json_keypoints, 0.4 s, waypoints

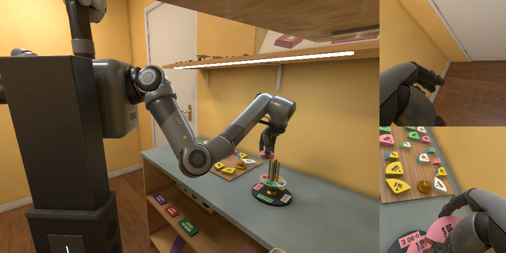R 163 -650 186, -9 2 -100, 99 -12 -10, 72, tips 16 32 124, 27 87 124, 6 153 101, -16 87 121. L 416 443 408, 0 -1 -100, -100 -1 0, 96, tips 17 13 122, 29 -106 123, 6 -107 125, -18 -107 121. Base. Camera -580 -383 495, 97 6 -25, 6 -100 -1
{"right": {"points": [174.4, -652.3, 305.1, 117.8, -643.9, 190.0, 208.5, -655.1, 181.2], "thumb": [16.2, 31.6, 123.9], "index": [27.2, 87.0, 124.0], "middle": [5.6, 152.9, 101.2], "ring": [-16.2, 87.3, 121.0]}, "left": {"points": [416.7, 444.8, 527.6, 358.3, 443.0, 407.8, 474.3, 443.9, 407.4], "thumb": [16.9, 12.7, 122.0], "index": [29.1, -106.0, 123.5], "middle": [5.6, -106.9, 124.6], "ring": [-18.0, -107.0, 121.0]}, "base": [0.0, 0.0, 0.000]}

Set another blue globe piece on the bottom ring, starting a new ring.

{"right": {"points": [174.1, -652.6, 272.6, 124.9, -645.1, 156.8, 200.9, -654.5, 149.5], "thumb": [17.3, 39.5, 122.1], "index": [26.2, 80.6, 124.0], "ring": [-16.3, 86.4, 121.0]}, "left": {"points": [416.6, 444.8, 527.6, 358.2, 443.0, 407.9, 474.2, 443.9, 407.4]}}
